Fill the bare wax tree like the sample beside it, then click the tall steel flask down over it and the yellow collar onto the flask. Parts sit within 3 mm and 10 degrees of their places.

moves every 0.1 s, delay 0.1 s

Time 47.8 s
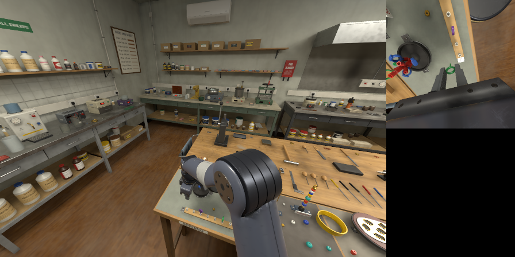C527 R495655361498600506467505406023e523549293

R507490518499487489500
R507490518499487489500
R507491518499487489500
R508492518499487489500
R509493519499487488500
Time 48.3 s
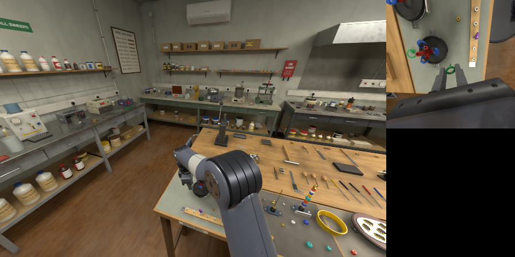C527 R498650371518598505493507400023e518554299

R510494520499487488500
R511497519499488489500
R512502514499490492500
R511506508500494495500
R507504503500497497500
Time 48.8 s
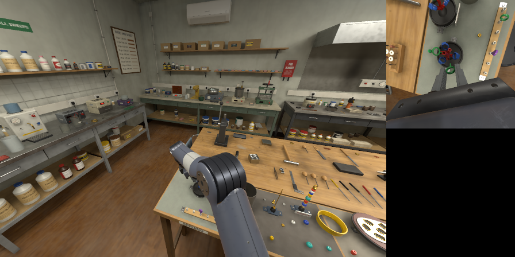C527 R504648382536593509517502401023e515561305

hold
hold
R501501499501500501500
R502503499
R504504499
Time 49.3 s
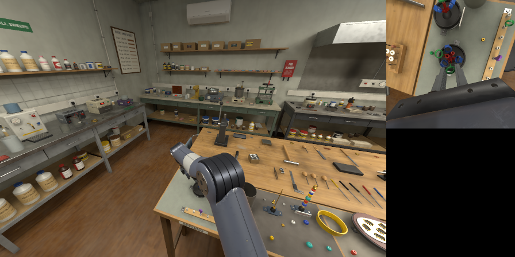C527 R505650383538592510520502402023e515562306

R504504499
R504504500
R504504500
R504504499
R503503499
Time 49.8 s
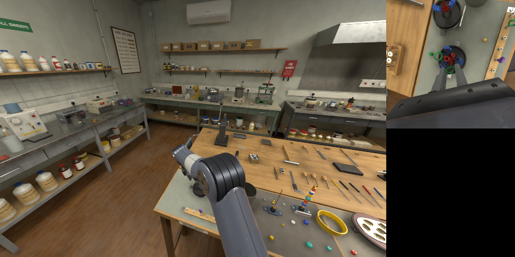C527 R507652383537592510520503402023e516562307

hold
hold
R501501499500500500510
R501501499500500500508
hold
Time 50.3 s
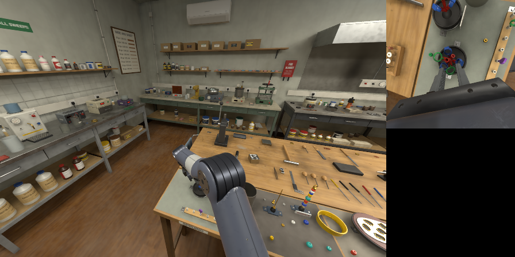C527 R508653383537592510520503402032e516562307

R501499499
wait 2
R497489498
R493479495500501500500
R495478490500503500500
R501483484500507500500
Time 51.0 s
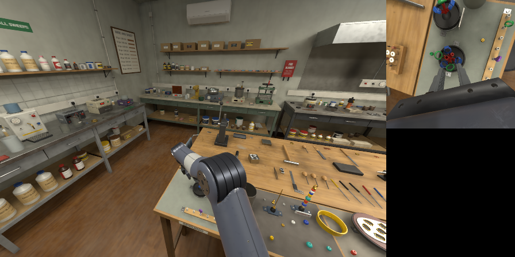C527 R506648382538592510519503402031e515561305

R512492474500511500500
R520499465500514501500
R524506463499516501500
R524510464499517501500
R524512466499517500500
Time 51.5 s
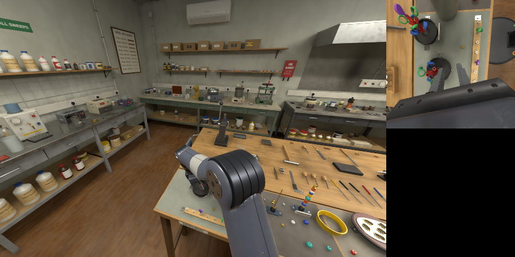C527 R514647366538593500495502400031e520553298

R525513466499517500500
R525515467499517501500
R525516468499517501500
R526517468499516500500
R525519468499516500500
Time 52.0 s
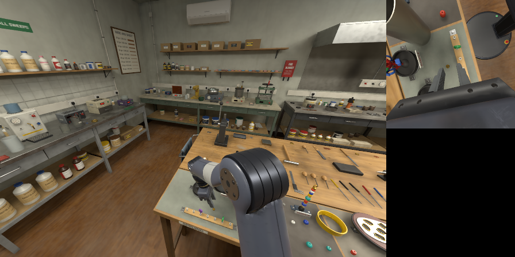C527 R527656348535593487463501407031e526548293

R520519476499512500500
R515516484499508500500
R508509492500504500500
hold
hold
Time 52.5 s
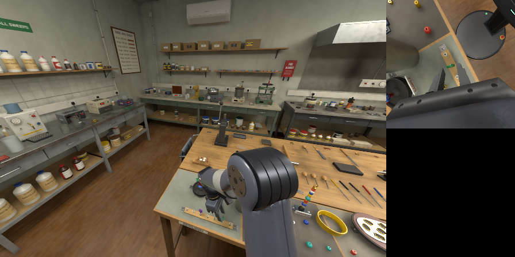C527 R535664338532593481448500415031e530548293

R500499499500500500500
R501500499
R502504499
R503508498
R504510497
R505510497
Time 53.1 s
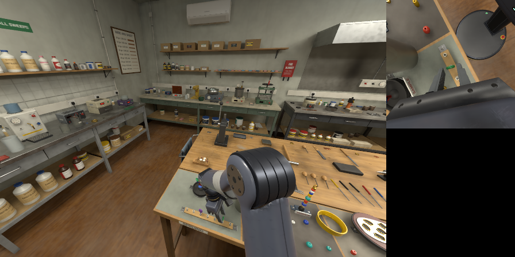C527 R535666338532593481448500415031e530548294

R504507498
R502504499
R501501499
hold
R501499499500500500488
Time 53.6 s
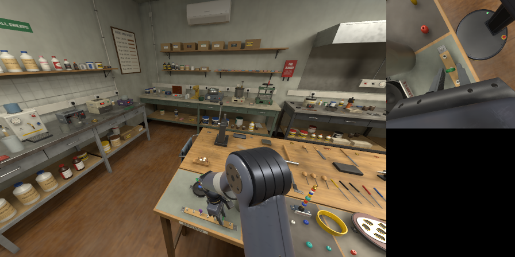C527 R536669337532593481448500415031e530550296

hold
hold
hold
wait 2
R500490499
R500480501500501501500
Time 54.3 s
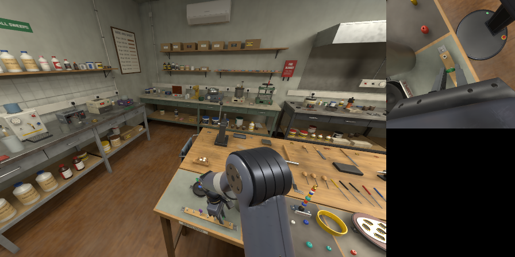C527 R536669337532593480448500415023e530550296

R498476507502502503500
R495477514505504506500
R490478524508506509500
R486479533510507512500
R485482536510508513500
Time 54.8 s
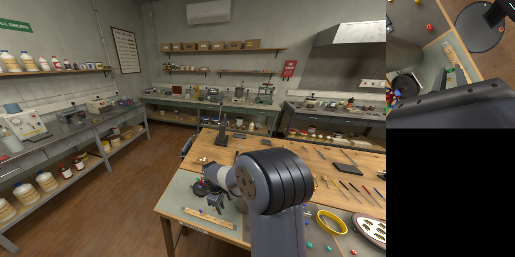C527 R534657344523596486443502418023e533545290

R485485536511508513500
R485487536511508513500
R484488536511509513500
R483490537511508513500
R483493536510507512500
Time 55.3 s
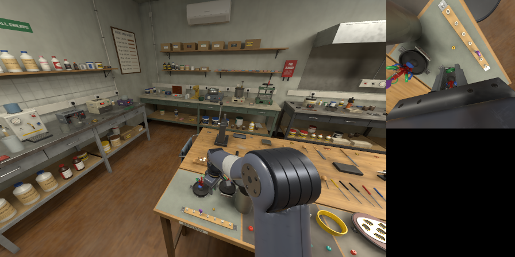C527 R525649364499600504430502428023e536546291

R486501528508506509500
R489506518505504505500
R494505509503502503500
hold
hold
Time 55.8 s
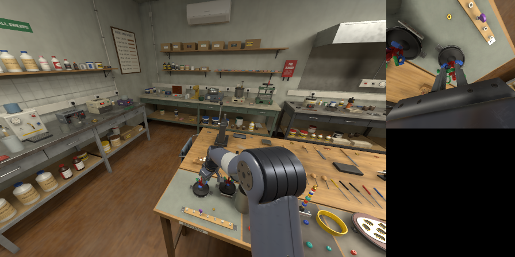C527 R518650378486598517424500435023e536549296

hold
R500501500
R499502500500499499500
R498503501
R498503501
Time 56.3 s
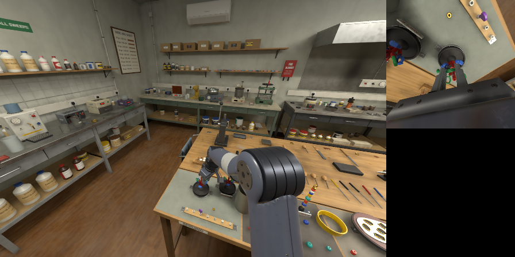C527 R518650378486597517424501435023e535549296

R499504501
R499505501
R498504502
R499503501
R500501500
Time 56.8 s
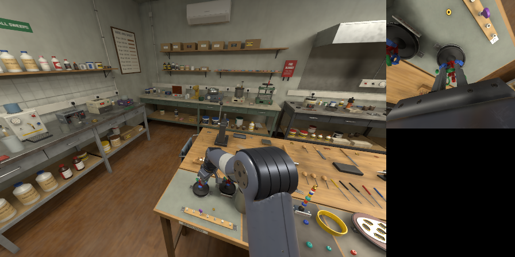C527 R517653380486598517424501435023e534551299

hold
hold
R500500499500500500510
R500500499500500500508
hold
hold
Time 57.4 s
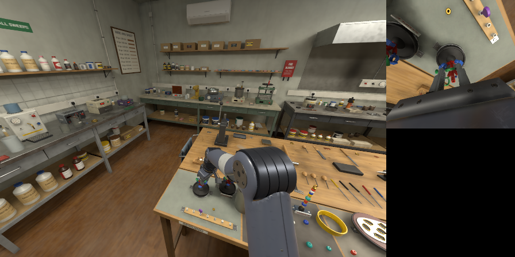C527 R516653380486598517424501435031e534551299

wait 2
R503490498
R504481495500500500487
R502481490499498500500
R500487483498496498500
R496497472497493496500
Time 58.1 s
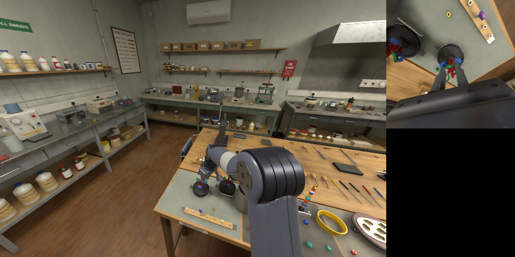C527 R517648378486598516425500434021e535548295

R493505462496491495500
R491512458495489494500
R491517457494488494500
R491520460495489494500
R492521465496490495500
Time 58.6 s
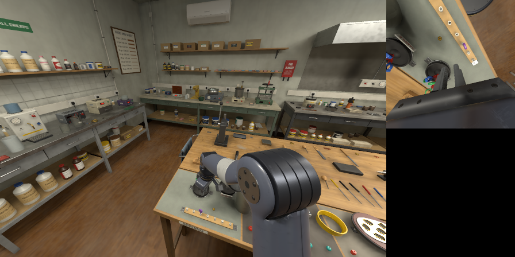C527 R513652358494600506438501421018e532544288

R494520475496492496500
R497518484497495497500
R499510493
R500503498499499500500
hold
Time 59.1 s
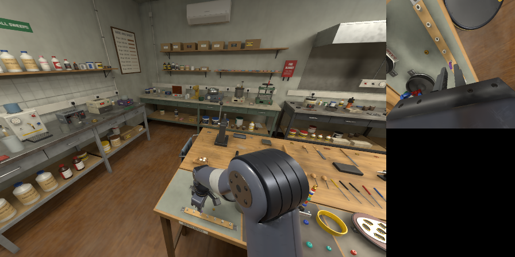C527 R510661347500600500448500414018e529545288

R501499499
R501500499
R501505499
R501510500501500500500
R501512500
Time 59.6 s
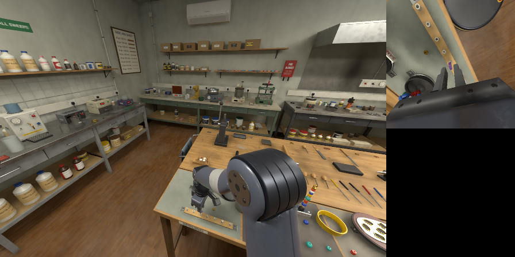C527 R510663347500600500449500414018e528546289

R501512499
R501509499
R501504499
hold
hold
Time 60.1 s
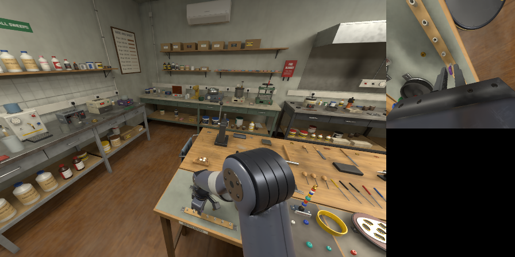C527 R510668347500600500449500414018e527547292

R501500499500500500482
hold
hold
hold
hold
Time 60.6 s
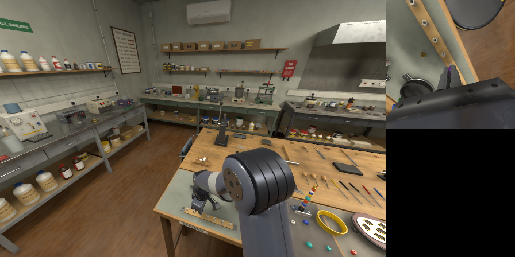C527 R510668347500600500449500414005e527547292

hold
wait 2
R500490500
R500480501
R501475505500499500500
R502475511500498500500
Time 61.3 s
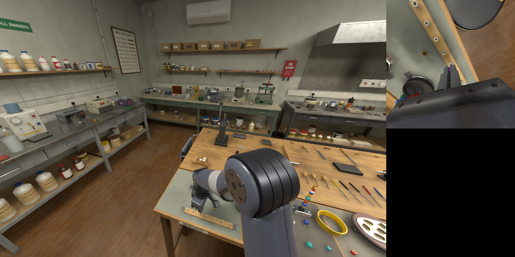C527 R510664347500600500449501414005e528546290

R503473523500496500500
R503472531500495500500
R504473536500494500500
R503474537500494500500
R504476539500494500500
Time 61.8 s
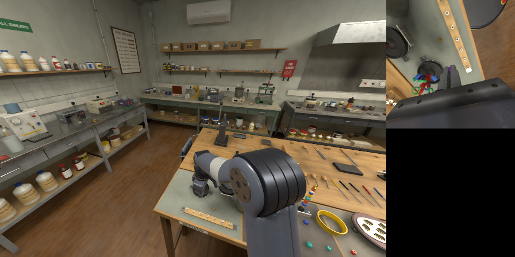C527 R511649360500600500456500410005e530546291

R504478539500494500500
R503483536501495500500
R503488531501496500500
R503497521500497500500
R502505511
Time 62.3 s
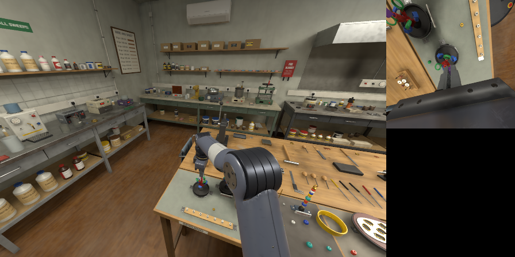C527 R513639381500600500465500406005e530554302

R501505504501499501500
hold
hold
hold
R500502498500501499500
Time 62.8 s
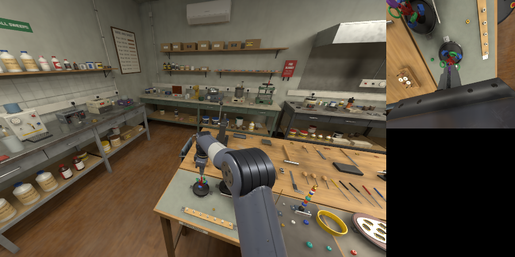C527 R513641384500600500467500406005e530556305

R500503498
R501504499
R501505499
R501506499
R501505498
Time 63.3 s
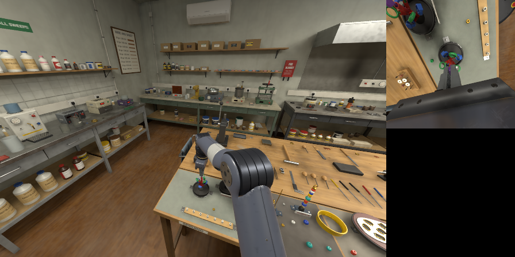C527 R513643384501600500466500406005e529557305

R501504498
R501503499
hold
hold
R500501499500500500510
R500501499500500500506
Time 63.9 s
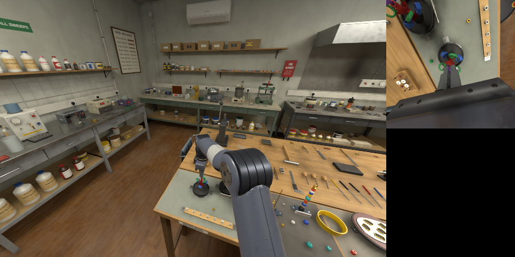C527 R513645384500600500466500406005e529557306

R501500499
hold
hold
hold
R502488498
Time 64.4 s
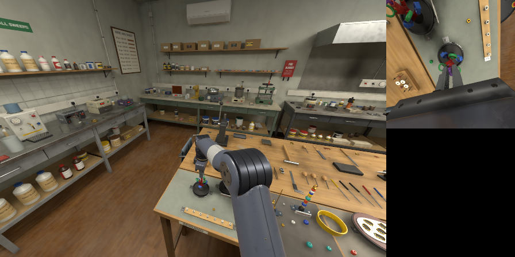C527 R513645384501600500466500406011e529557306

R506478497500500500540
R519478491500500500540
R534485484500500500540
R544488479500500500540
R548491478500500500540
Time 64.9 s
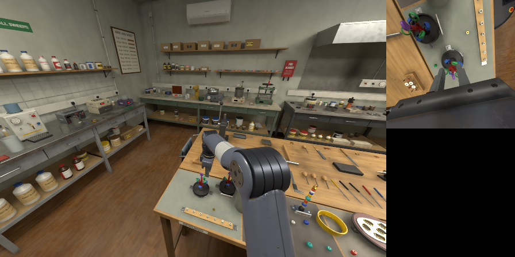C527 R524637379501600500466500406034e533552300

R551493477500500500540
R551494477500500500540
R551495477500500500540
R551497477499499500540
R548499478499500500536
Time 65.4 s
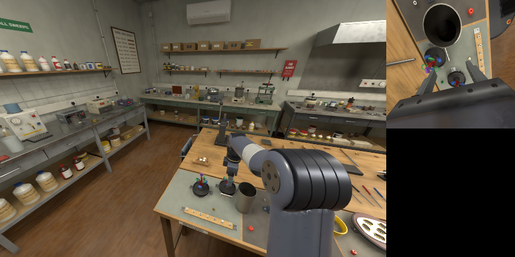C527 R551634366500600500466500406079e544544289

R544502480500500500500
R534506485
R520509490500500499500
R509506495
hold
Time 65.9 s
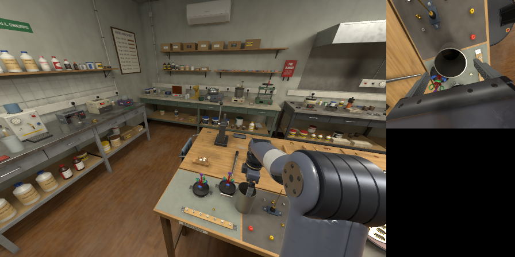C527 R568637358500600500467500406110e551542284

hold
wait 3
R500500500
hold
hold
R500500499
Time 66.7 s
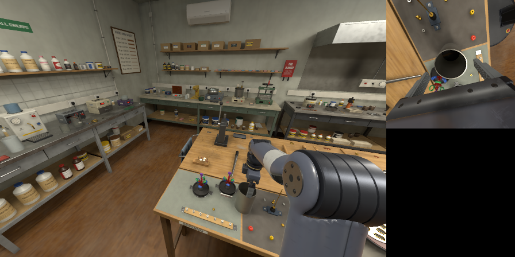C527 R569637358500600500467500406110e551542284

hold
R500501499
R500506499
R500513499
R500523499
R500530499
R501530499
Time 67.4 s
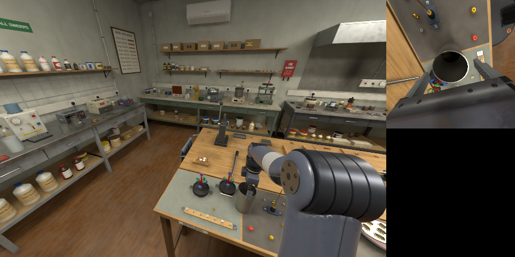C527 R569643358500600500467500406110e551543286

R501524499500500500468
R500514499
R500504499
R500500499
hold
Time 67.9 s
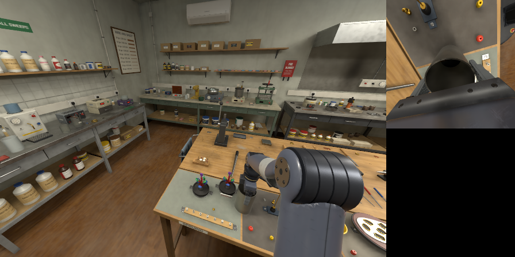C527 R569654358500600500467500406088e552546291

hold
R499486498
R497472498
R487462496
R475459493
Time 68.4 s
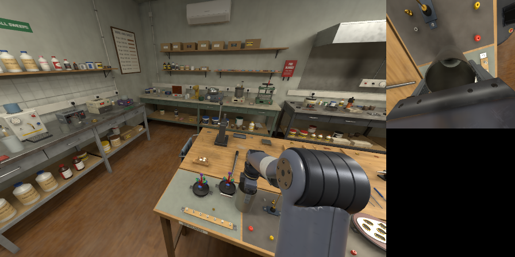C527 R568648358500600499467499406088e552545288

R465459493
R462463496
R460467500
R458469503
R458470508
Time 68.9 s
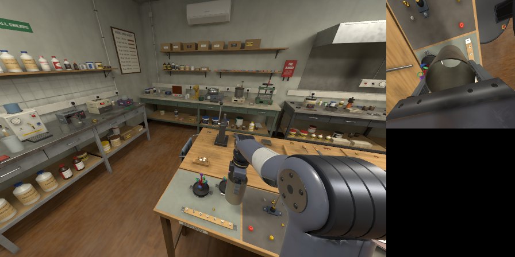C527 R550629356500600500467500406088e544539278

R459471513
R461473519
R462475523
R464479528
R467483532
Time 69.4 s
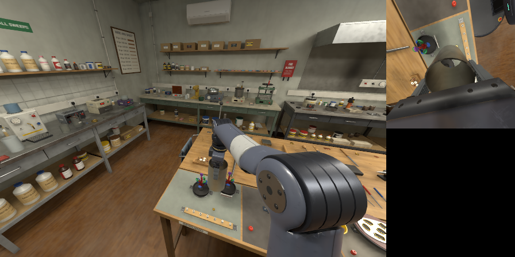C527 R527614365500600499466500406088e537541283

R471490535
R477497534
R486505525
R494510513
R499507504
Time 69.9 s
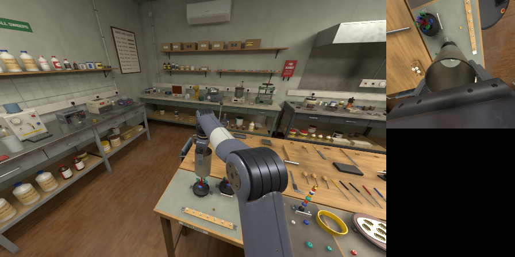C527 R513612382500600499467499406088e531552300

hold
hold
hold
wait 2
R502496498
hold
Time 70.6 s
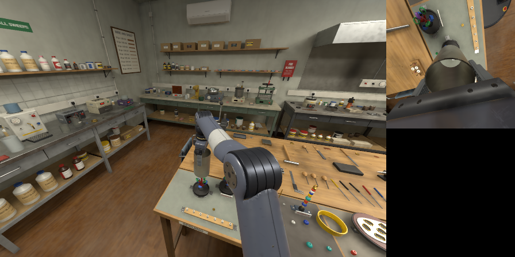C527 R513615384500600500466500406088e530553301

hold
hold
R501510497
R501524497
R501533498
R501536498
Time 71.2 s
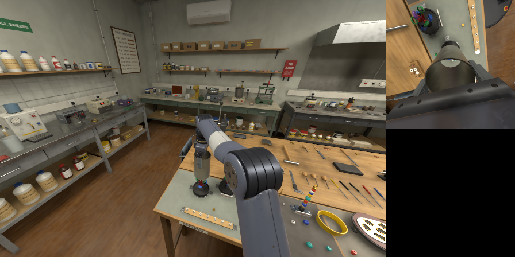C527 R513620384500600500466500406088e530553301

R501538498
R501537498
R501533498
R501526498
R501517499
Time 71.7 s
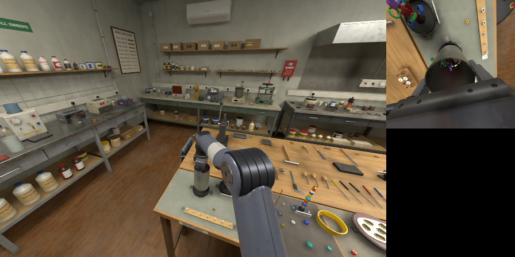C527 R513642384500600500467500406088e529556305

R501508499
R501504499
R501505499
R501506499
R501508499
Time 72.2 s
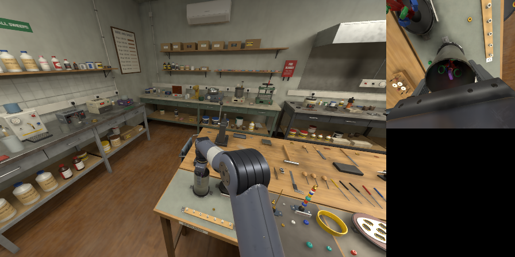C527 R513649384500600500467500406088e529558307

R501513499
R501518499
hold
R501517499
hold
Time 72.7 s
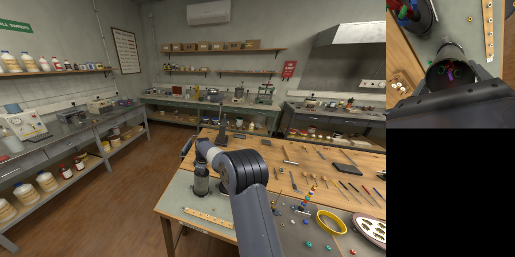C527 R513650385500600500467500406088e529559309

hold
R501510499
R501502499
R501498499
R501496499
R501495499
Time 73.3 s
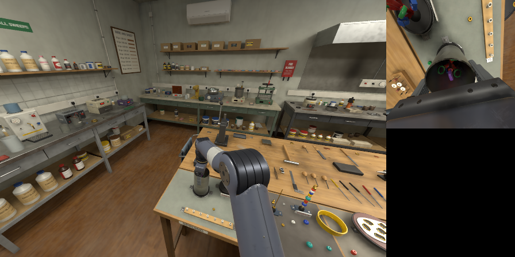C527 R513649384500600500467500406088e529559307

hold
hold
R501497499500500500522
hold
hold
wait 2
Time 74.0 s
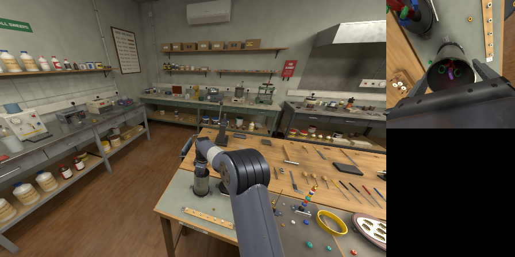C527 R513649384500600500467500406110e529558307

hold
hold
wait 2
R501483499
R502468499
R506466499
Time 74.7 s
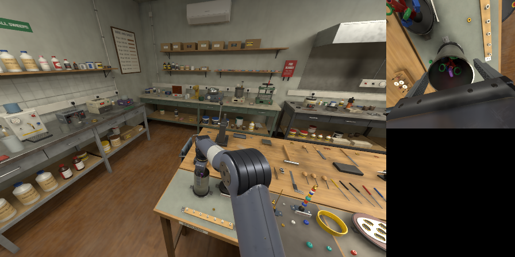C527 R513644384500600500467500406110e529558306

R514472499
R530479499
R545484498
R554488497
R554490496
